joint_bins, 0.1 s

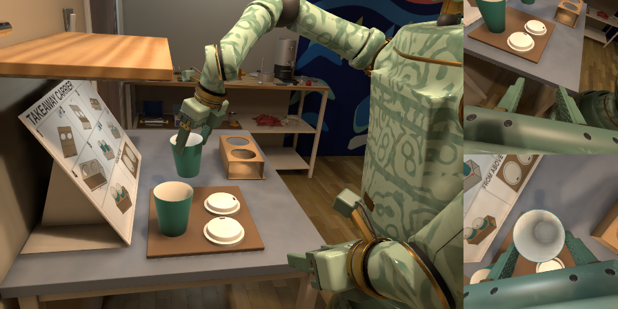R joints 125 6 -123 86 119 -81 130, 580 -54 141, 30 -18 -94, -53 -85 -1, 76. L joints -27 132 -24 137 61 41 160, 342 243 87, 33 -75 -57, -91 -41 1, 55. Torso joints 246. Base. Camera 482 664 437, 0 -92 -40, -100 -3 8

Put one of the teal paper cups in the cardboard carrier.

135 142 126 145 124 129 130 174 128 128 128 128 128 128 128 127 128 128 128 128
